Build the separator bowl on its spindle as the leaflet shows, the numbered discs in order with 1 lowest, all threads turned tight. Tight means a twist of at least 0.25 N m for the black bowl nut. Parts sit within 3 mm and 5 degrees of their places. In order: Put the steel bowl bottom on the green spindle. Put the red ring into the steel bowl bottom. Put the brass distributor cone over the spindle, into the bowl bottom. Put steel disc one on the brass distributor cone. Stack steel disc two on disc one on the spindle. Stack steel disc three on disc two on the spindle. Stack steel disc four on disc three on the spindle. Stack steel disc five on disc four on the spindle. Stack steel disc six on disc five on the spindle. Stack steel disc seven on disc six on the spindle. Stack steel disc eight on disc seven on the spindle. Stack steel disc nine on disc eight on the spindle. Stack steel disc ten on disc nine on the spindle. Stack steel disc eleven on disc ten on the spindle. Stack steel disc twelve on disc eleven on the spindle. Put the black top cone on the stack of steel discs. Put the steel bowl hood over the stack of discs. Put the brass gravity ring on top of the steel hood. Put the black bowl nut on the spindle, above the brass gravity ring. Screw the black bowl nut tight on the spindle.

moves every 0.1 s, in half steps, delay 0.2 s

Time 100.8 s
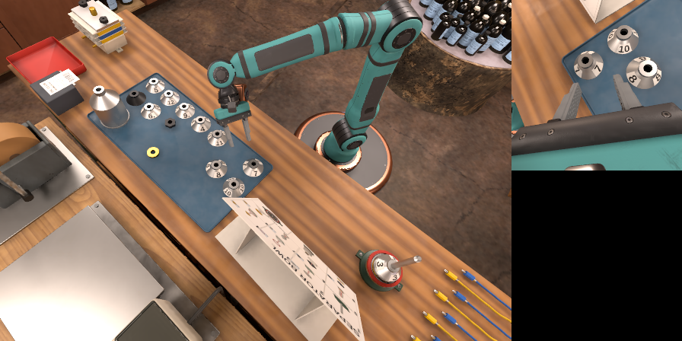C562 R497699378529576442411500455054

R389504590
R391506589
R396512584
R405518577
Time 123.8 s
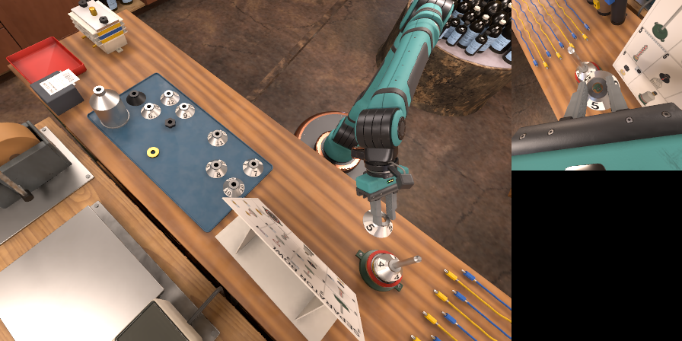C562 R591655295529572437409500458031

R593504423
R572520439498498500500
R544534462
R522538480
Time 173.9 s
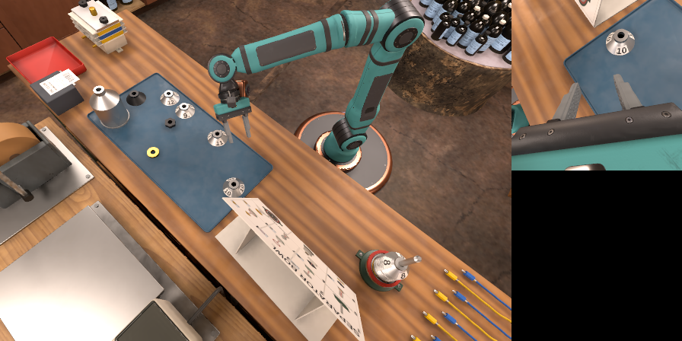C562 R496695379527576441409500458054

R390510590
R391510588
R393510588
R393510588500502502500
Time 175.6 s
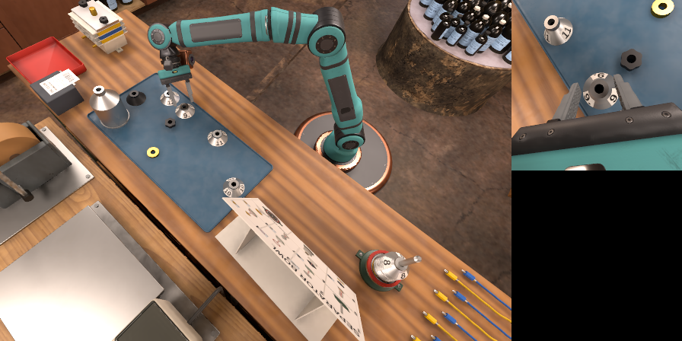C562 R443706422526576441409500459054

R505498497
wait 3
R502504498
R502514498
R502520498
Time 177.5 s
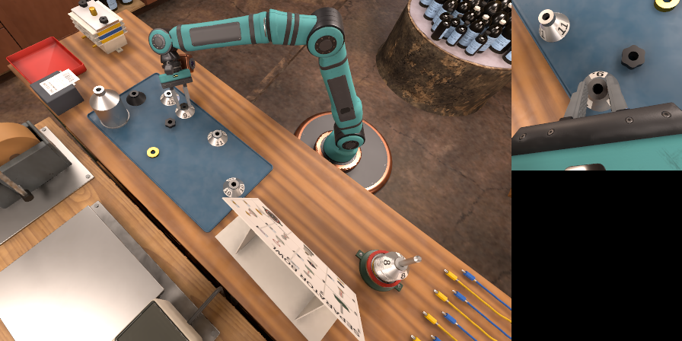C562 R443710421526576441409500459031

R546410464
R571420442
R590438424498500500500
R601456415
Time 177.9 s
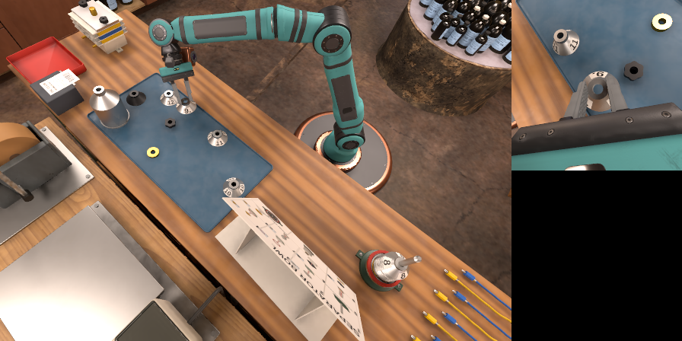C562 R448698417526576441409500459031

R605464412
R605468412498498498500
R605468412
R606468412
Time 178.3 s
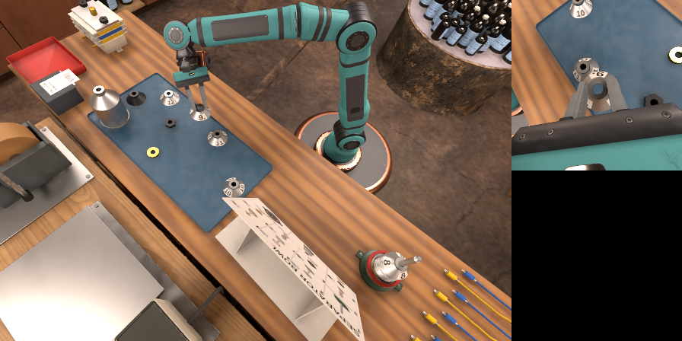C562 R464691403526576440409500460031

R605468413498498500500
R607468414
R605468414
R605468412498500500500
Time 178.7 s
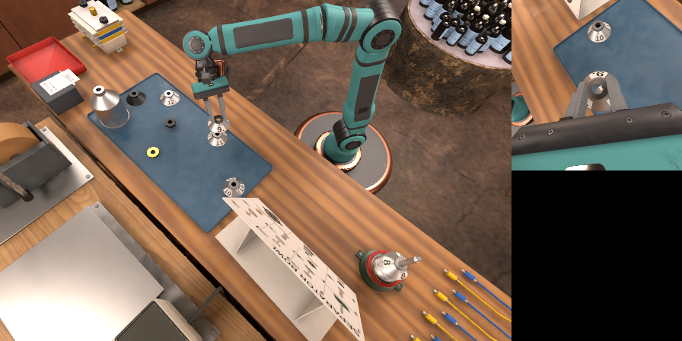C562 R482686388528575440409500459031

R605466412
R606466412498498500500
R605468414
R606468412498498500500
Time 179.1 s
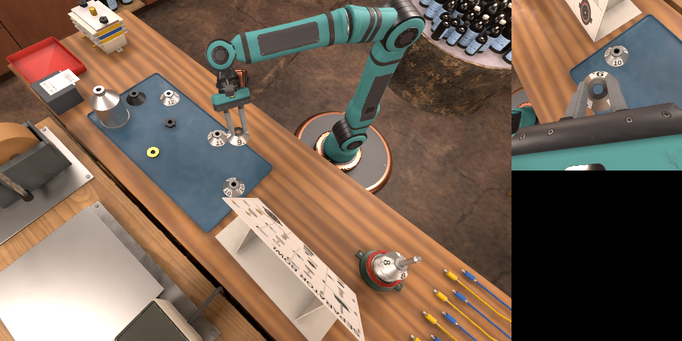C562 R500681373528575440409500458031

R606468412
R606466413496500499500
R606468413
R604468412
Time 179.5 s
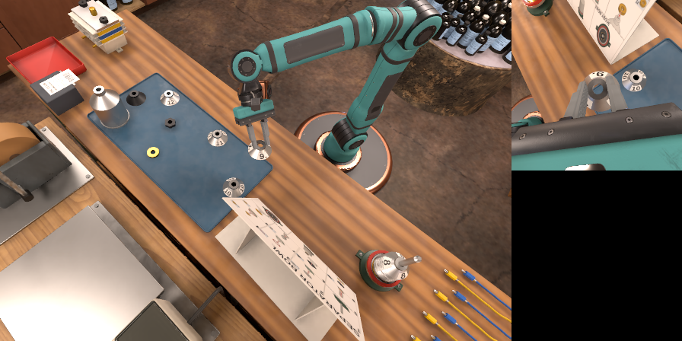C562 R517676358528574439409500458031

R604468414498498498500
R604468414
R604468412
R605466411496498499500
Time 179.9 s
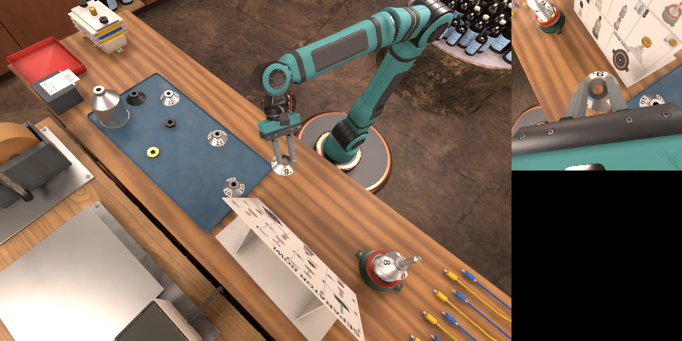C562 R535671343529574439410500457031

R606466412
R603466413
R604466413
R604466414
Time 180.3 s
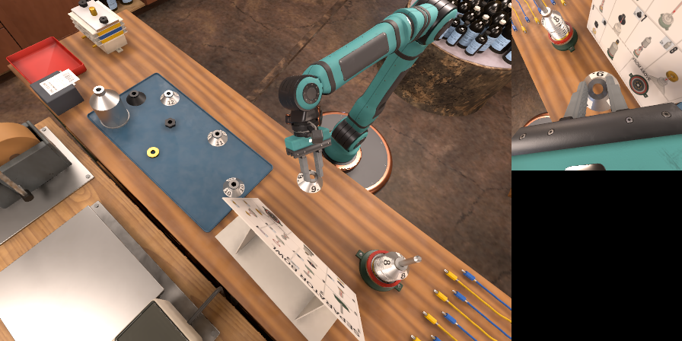C562 R553666328529573438410500457031

R604468414496498497500
R604468412
R604468412
R605468413
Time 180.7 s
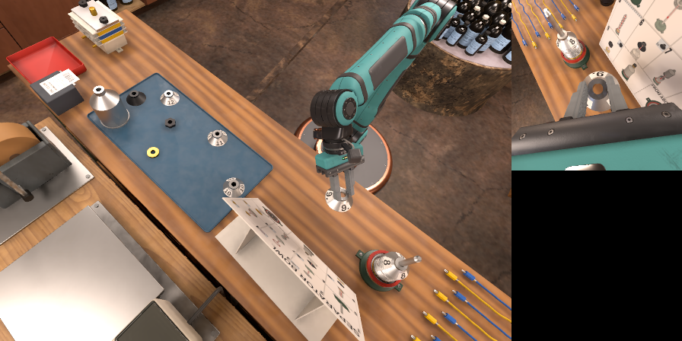C562 R570661313530572438410500456031

R605468413
R605470413498498500500
R604474411496498499500
R604480411
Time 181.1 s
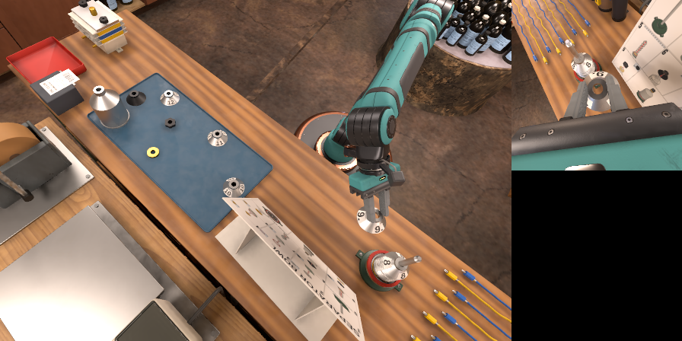C562 R588656298531572438410500456031

R603488413
R591504425
R572520439
R545534462
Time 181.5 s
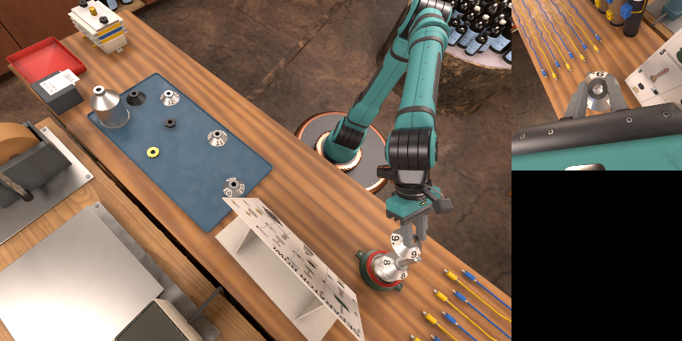C562 R606654283531571437410500455031

R522538482
R509526496
R502514502
hold
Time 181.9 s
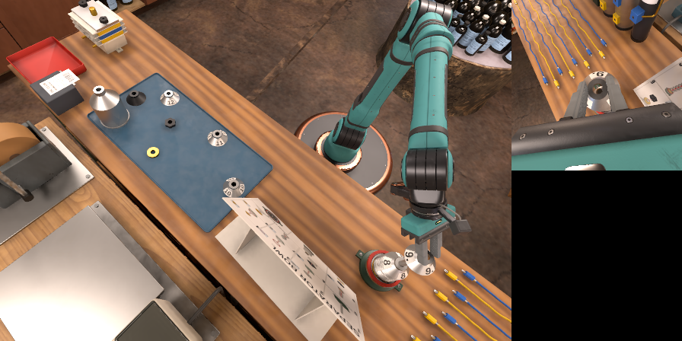C562 R613660276531571437411500455031

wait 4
R499496504
R499496506
hold
hold
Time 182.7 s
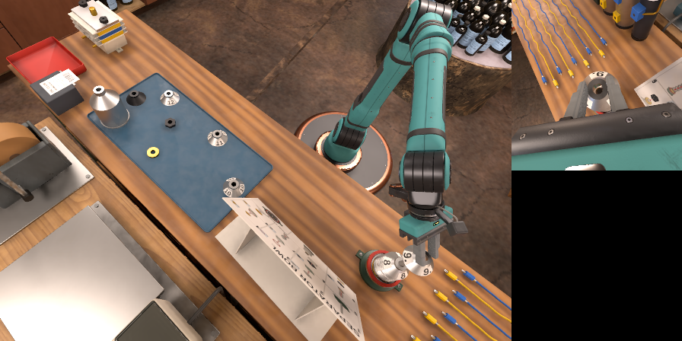C562 R613661276531571437411500455031

hold
R500506502
R500516502502500500500
R499522504
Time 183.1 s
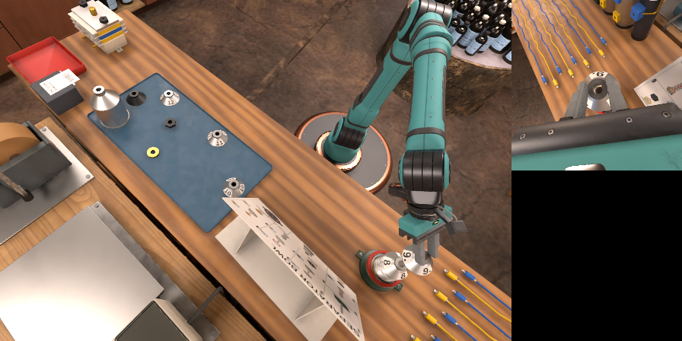C562 R613661276531571437411500455031

R499522506
R499522506
R499520504
R499514504
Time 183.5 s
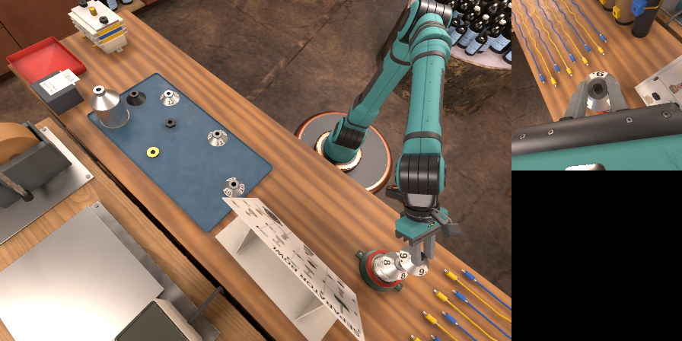C562 R613665276531571437411500455031

R499504506
hold
hold
R501514504505500503500
R502532502511500506500
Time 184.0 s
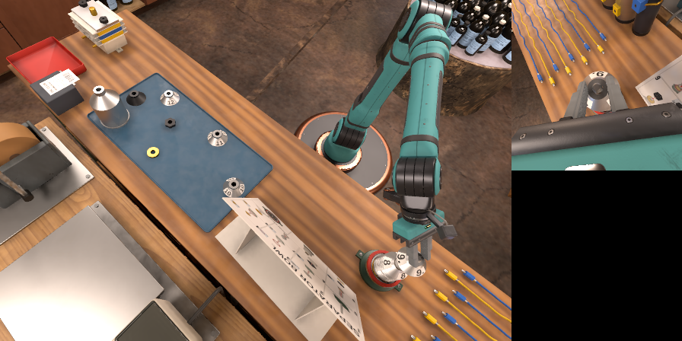C562 R613667276531571437411500455031

R502554502513500507500
R502566500511500504500
R502564500
R502552502
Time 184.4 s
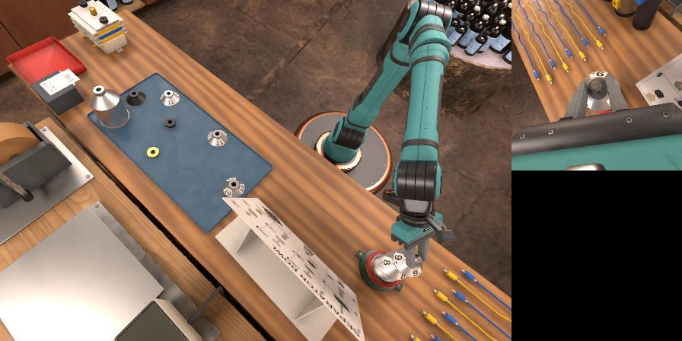C562 R613672276530575441411500455031

R501536504
R501524504
R502512502
hold
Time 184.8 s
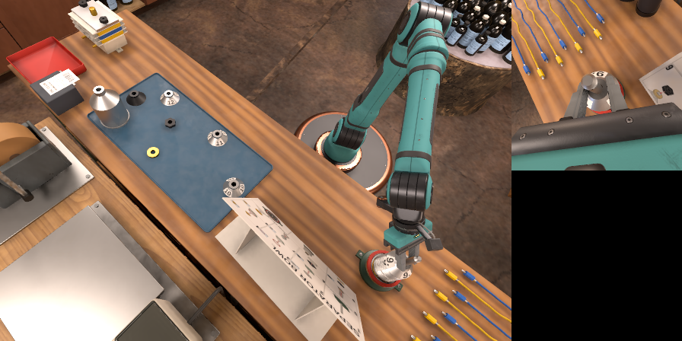C562 R613682276529577443411501455031

hold
hold
R500498502500500500524
hold
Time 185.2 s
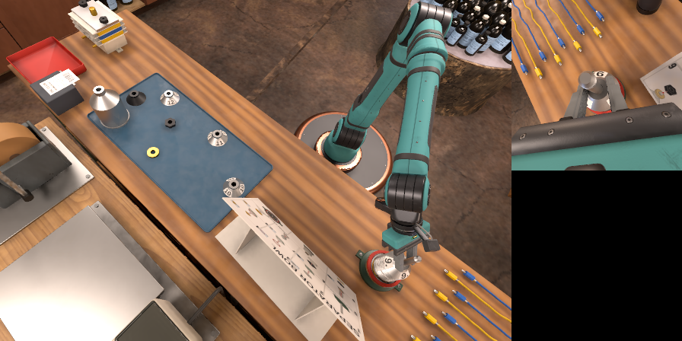C562 R613684276529577443411500455031

hold
hold
R495496515
R485492536
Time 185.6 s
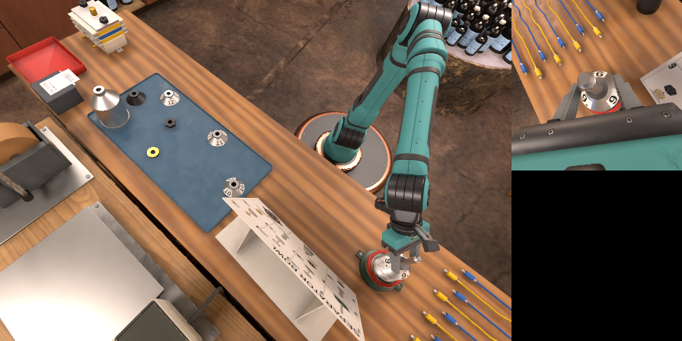C562 R613684276529577443411500455055

R466488563
R445486587
R423488595
R407494594500502500500
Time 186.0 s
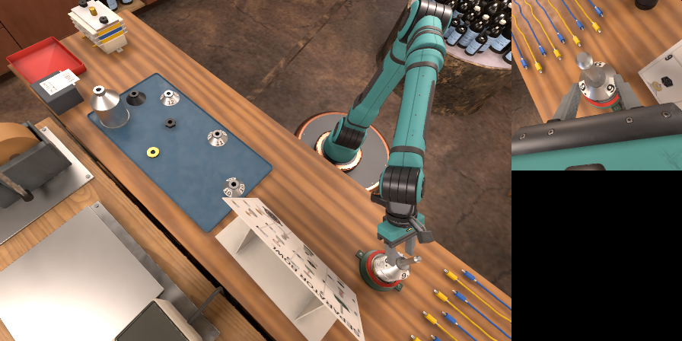C562 R610683282529577443411500455055

R394498585
R388502582
R385502580
R385502578500502502500
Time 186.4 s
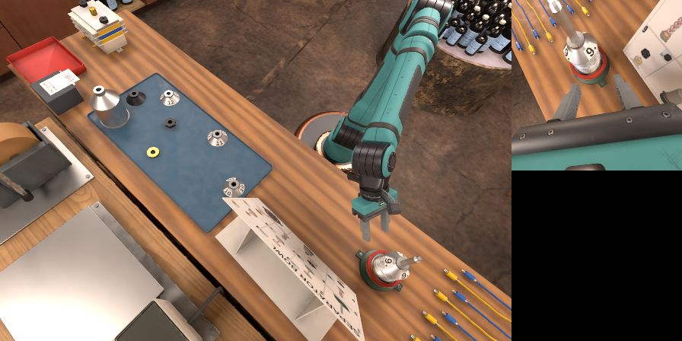C562 R594683297529576442410501456055

R385502578
R384502578502504502500
R385502577
R385502577502504500500
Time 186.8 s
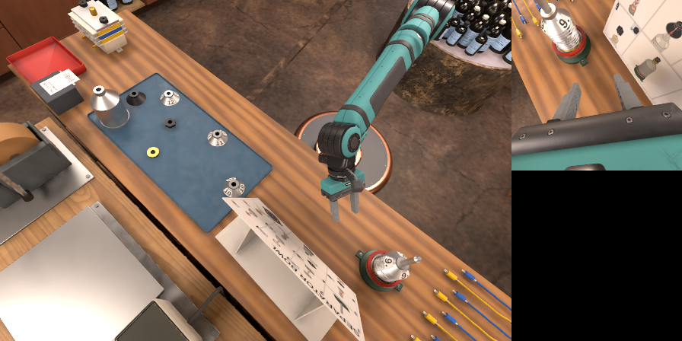C562 R574683310528576442410500456055

R385502578
R384502578
R384504576500502500500
R382504576
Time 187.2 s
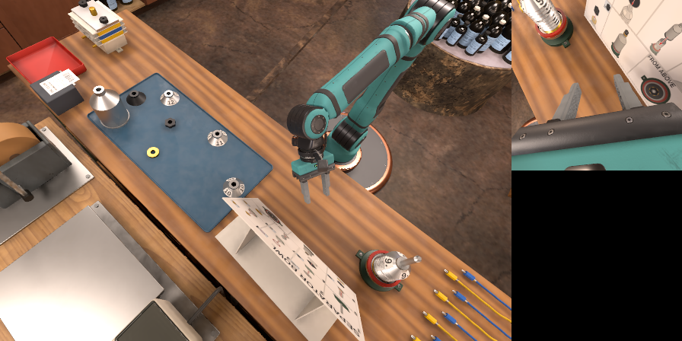C562 R555684323527576442409500458055

R383504574
R381508572500502502500
R379516561500504502500
R377528547
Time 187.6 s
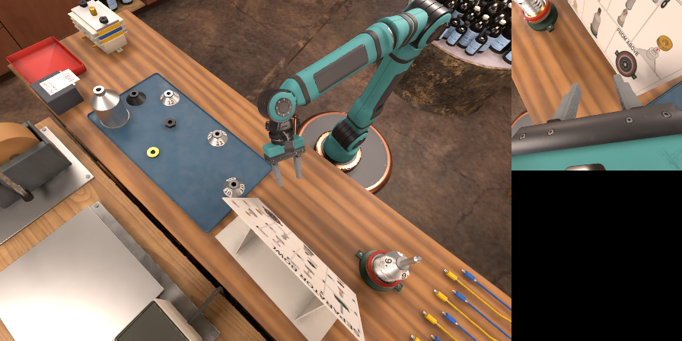C562 R535685336527576441409501458055

R375540528
R376554509502502500500
R386562494
R401570486
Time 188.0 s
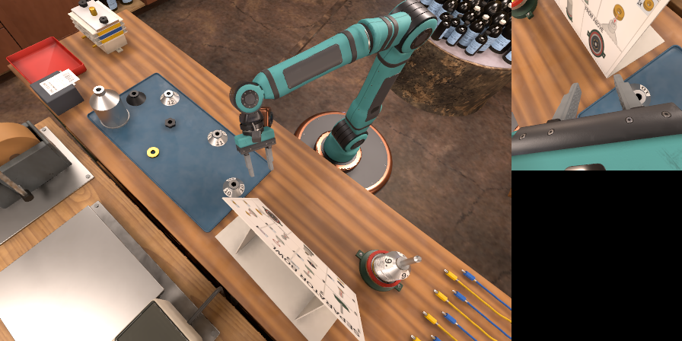C562 R514690344526576441408500460055

R427568486
R455560490
R479542495
hold
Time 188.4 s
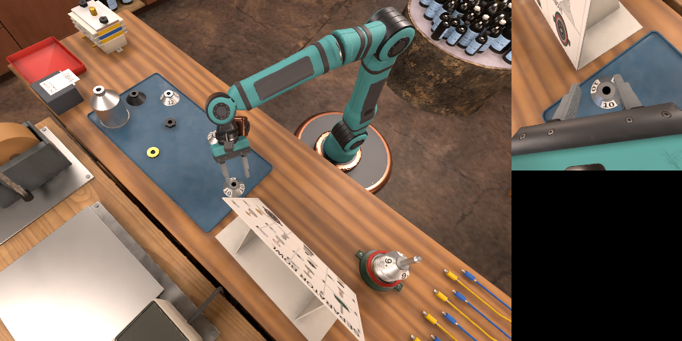C562 R497702341526577441408501460055

hold
hold
hold
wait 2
R502500498
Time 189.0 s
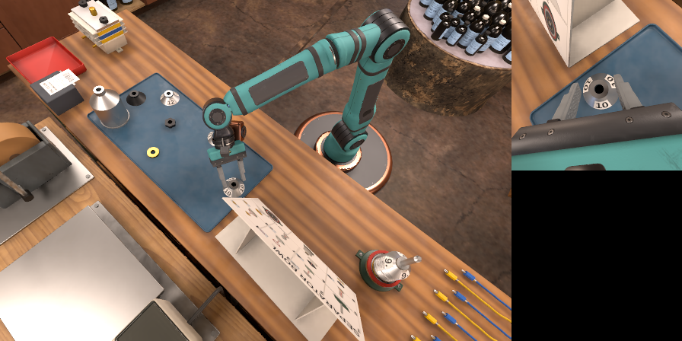C562 R495706341526577441408500460055

hold
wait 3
R504506501
R504516499
R502522498
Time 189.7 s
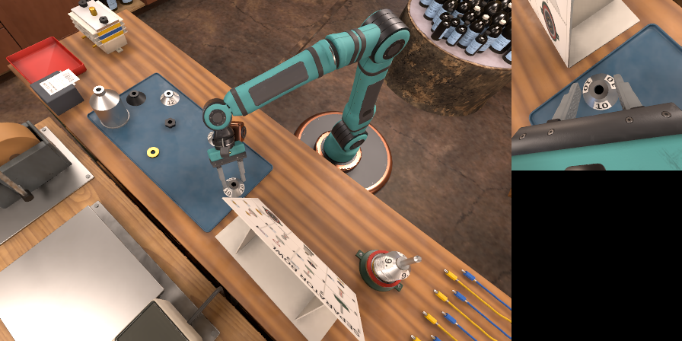C562 R496706341526577441408500460055

R502522498
R502514500
hold
hold
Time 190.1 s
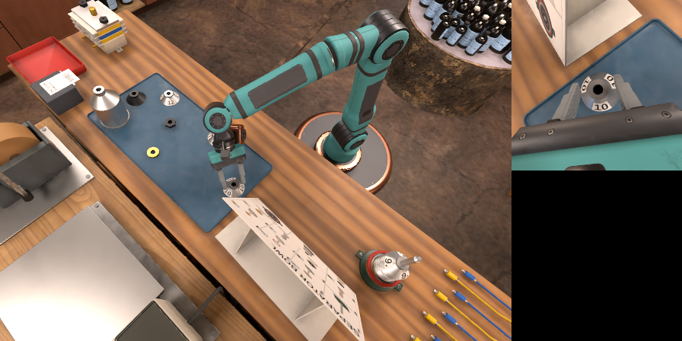C562 R496710340526577441408500460055

R502498500500500500460
R502498500500500500460
R502498500500500500460
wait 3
R502496500500500500465
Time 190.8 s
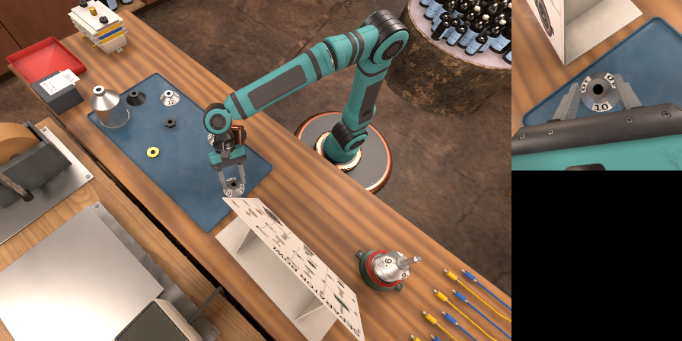C562 R496711340526577441408500460055

hold
R502494500
R502472502
R506444503
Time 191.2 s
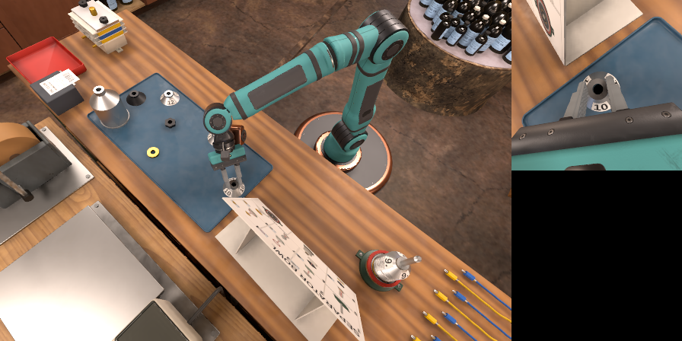C562 R496711340526577441408500460031

R521410507
R543390510498500500500
R571384514
R591392514
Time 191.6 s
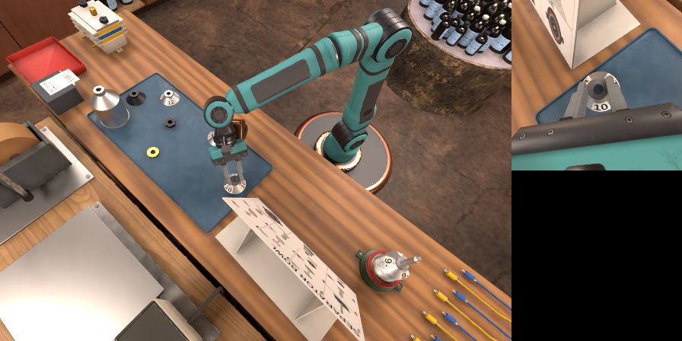C562 R497701341526577441408501460031

R606406504498498500500
R614416491
R619428469496498499500
R620438452496498497500
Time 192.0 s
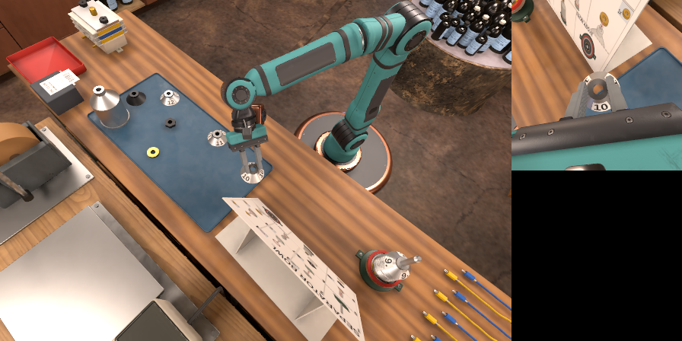C562 R513683343526576440408500460031

R616450435496498497500
R613458425
R611462419496498497500
R612462418
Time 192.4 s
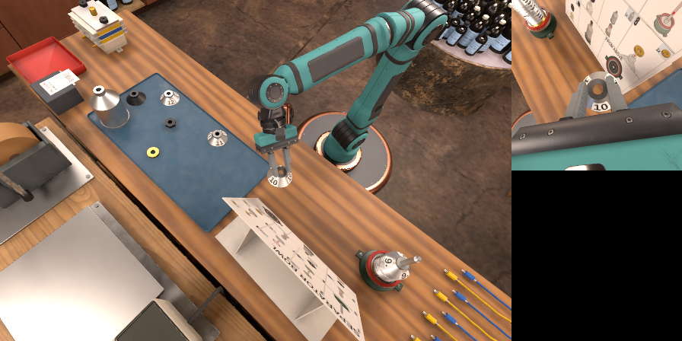C562 R532673334527575440409500459031

R612462416496496499500
R611462416496496499500
R611464415
R612462415496498497500
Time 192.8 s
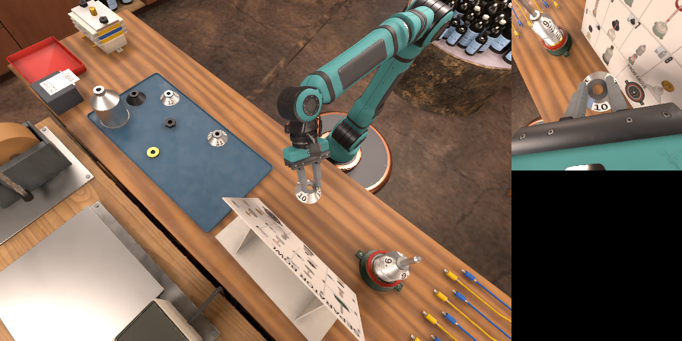C562 R551667320528574439409500458031

R612462416496498497500
R612462418496498497500
R611462416496498499500
R611462417496498499500
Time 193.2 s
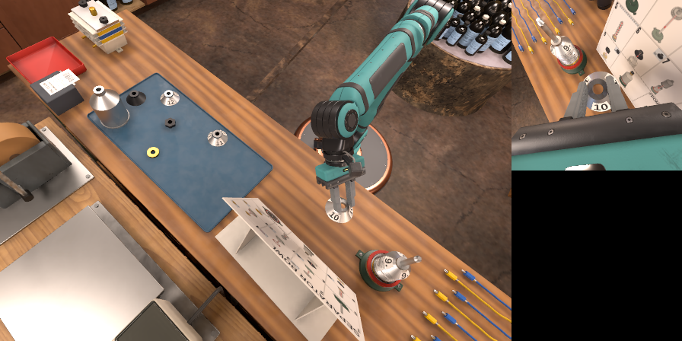C562 R570662305529573438410500457031

R613466417496496499500
R615470418
R617478423496498497500
R616486427
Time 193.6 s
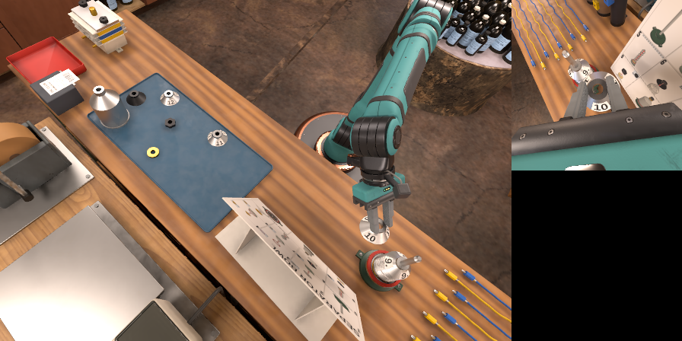C562 R589656291530572438410500456031

R604504437
R588520450
R557534471
R529538488
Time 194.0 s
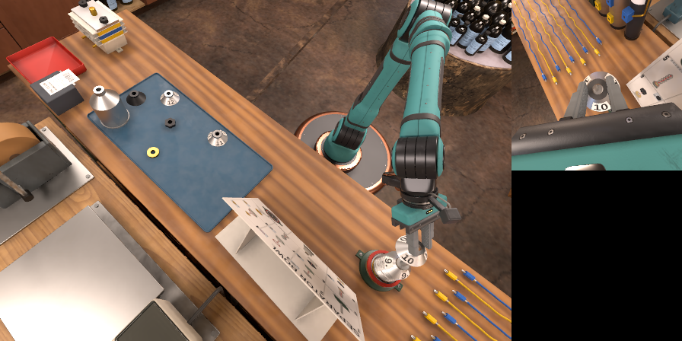C562 R608655279531571437410500456031

R511528498
hold
R500504502
hold
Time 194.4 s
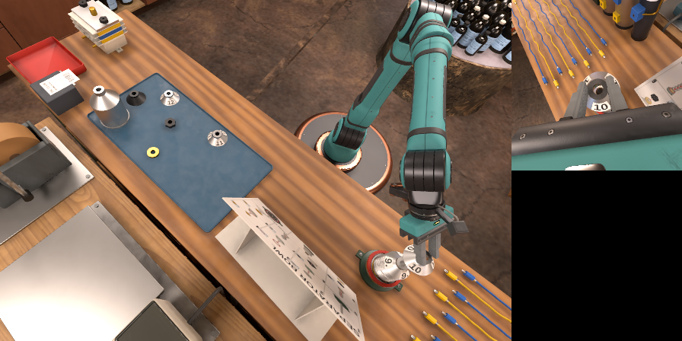C562 R613661276531571437410500456031

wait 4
R499496504
hold
hold
hold
R501504504
R501514504
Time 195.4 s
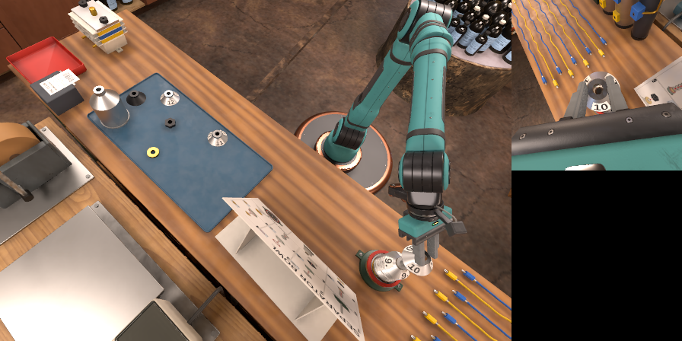C562 R613661276531571437410500456031

R501520506502500502500
R499520506
R499520506
R499520506
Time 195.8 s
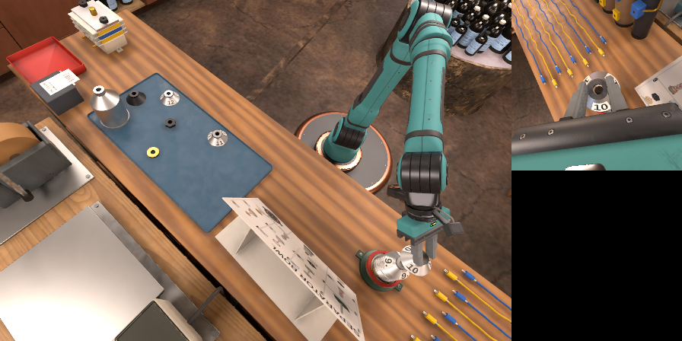C562 R613663276531571437410500456031

R499516506
R499506506500500500500
hold
hold
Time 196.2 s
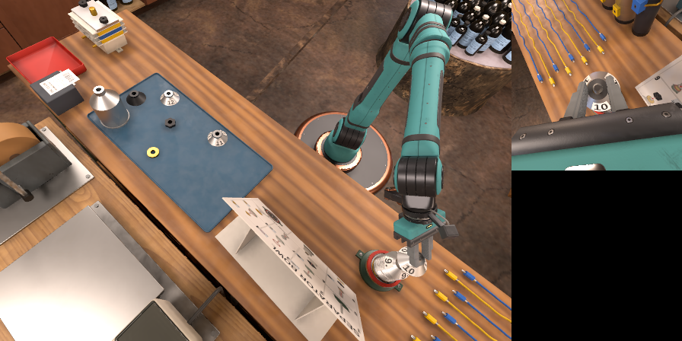C562 R613667276531571437410500456031

hold
R499512504507500504500
R502532502513500507500
R502560502513500507500
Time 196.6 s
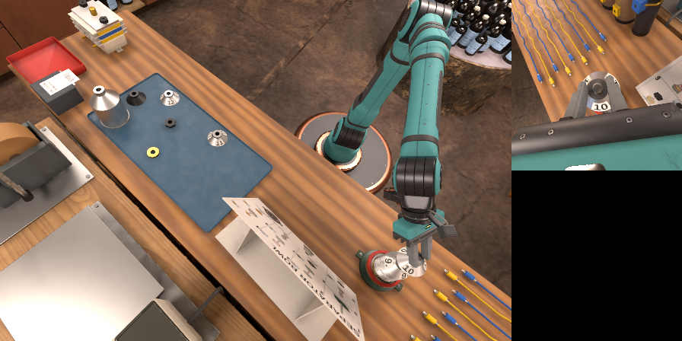C562 R613667276531571437410500455031

R502576502509500504500
R502568502
R502544502504500501500
R502520502
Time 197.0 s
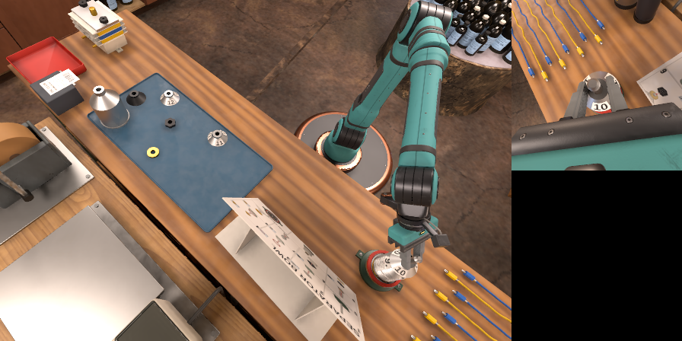C562 R613678276529576442410500456031

hold
hold
hold
R501498504500500500523
hold
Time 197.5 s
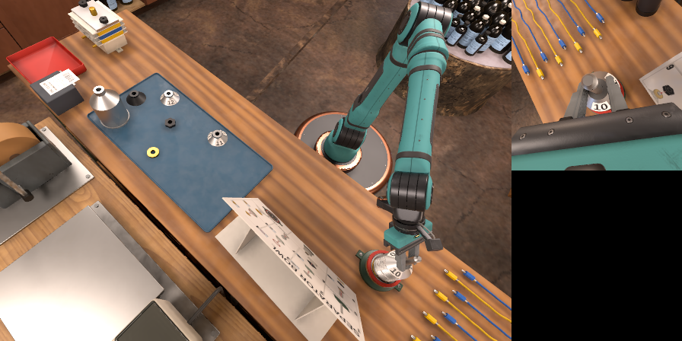C562 R613682276529577443410500456031

hold
R500496502
R493494513
R484492534
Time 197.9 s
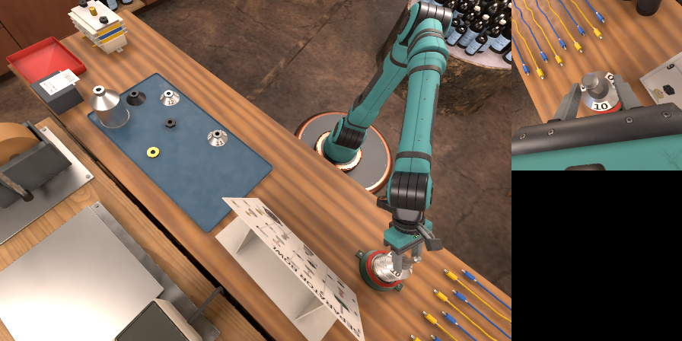C562 R613682276529577443410500456054

R468490561
R447490586
R427496598
R410502599
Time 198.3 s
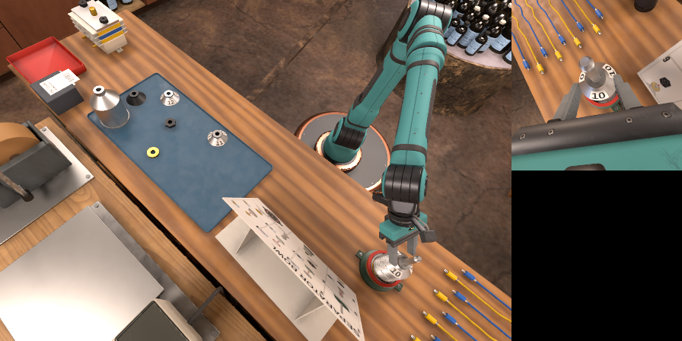C562 R610681282529577443410500456054

R403508594
R397512590
R396514588500498502500
R394516587
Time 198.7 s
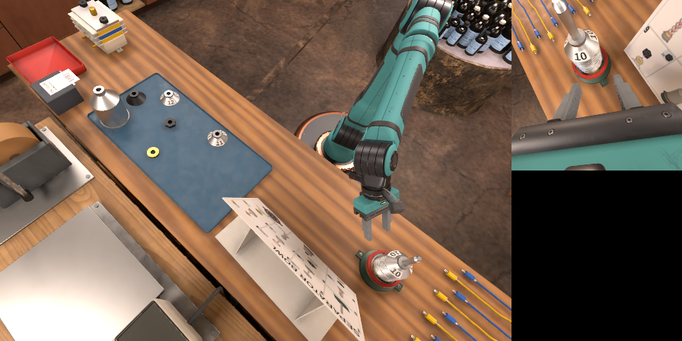C562 R595682298529577443411501455054

R393516587
R393516587
R395516587
R395516587
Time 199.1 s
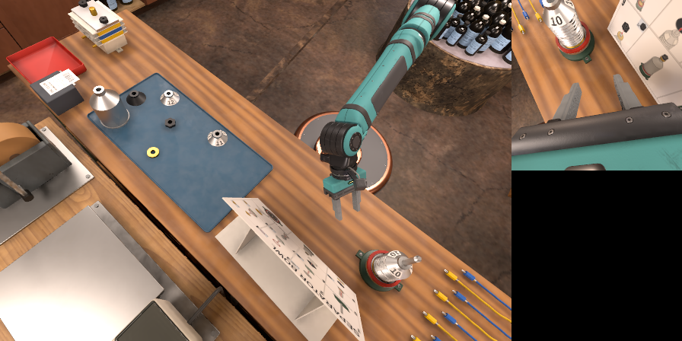C562 R577685313529576442411500454054

R394516585
R394516585
R394516585
R393516587
